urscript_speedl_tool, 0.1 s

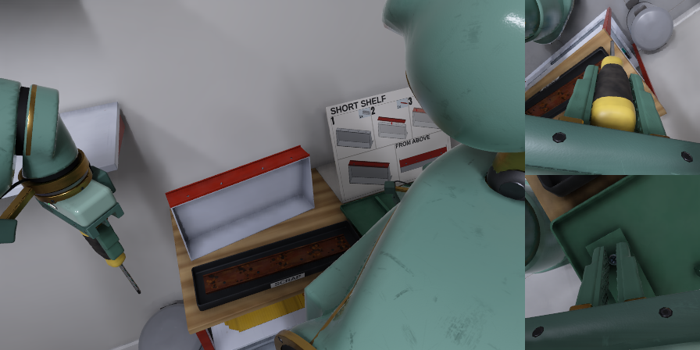R 297 680 519, -37 93 0, -5 -2 100, 10. L -255 356 271, 0 100 0, -85 0 52, 29. Base. Camera 1568, -5 66 75, 100 7 0

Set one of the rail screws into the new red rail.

speedl(in_tool([0.028, -0.001, -0.065, 0.00, 0.00, 0.00]), a=5) # right
rq_move(239) # right
speedl(in_tool([0.000, 0.000, 0.000, 0.00, 0.00, 0.00]), a=5) # left
rq_move(255) # left
set_base([0.000, 0.000, 0.00])
